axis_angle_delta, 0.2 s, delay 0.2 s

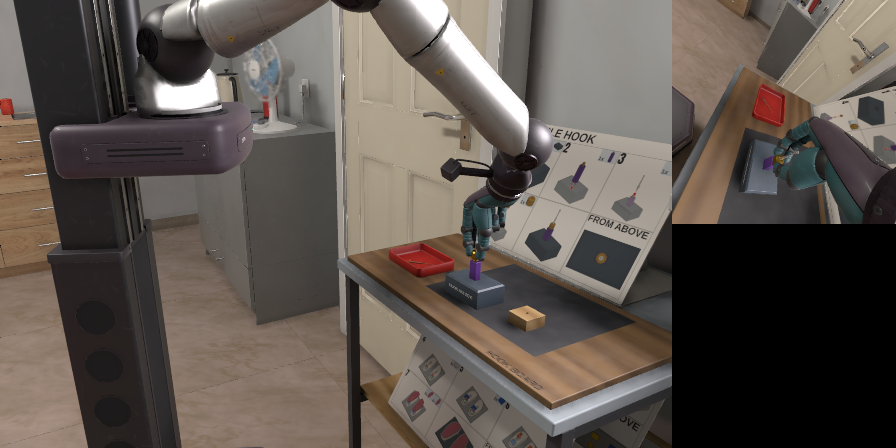R 547 -4 102, 0 -1 -100, -10 100 0, 6, tips 15 36 124, 25 58 126, 6 56 124, -10 41 58, -22 41 52. Base. Camera 274 -898 461, 3 95 -32, 100 -4 -3

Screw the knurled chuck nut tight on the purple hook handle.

position: -0.1 -0.1 0.0; rotation: 0.01 0.00 -1.00 62.8; gripper: 0.0; thumb: 0.3 1.2 -0.4; index: -0.2 -0.9 -0.4; middle: 0.0 -0.3 -0.2; ring: 0.0 0.1 -0.2; little: 0.0 0.1 -0.1
base: 0.0 0.0 0.0
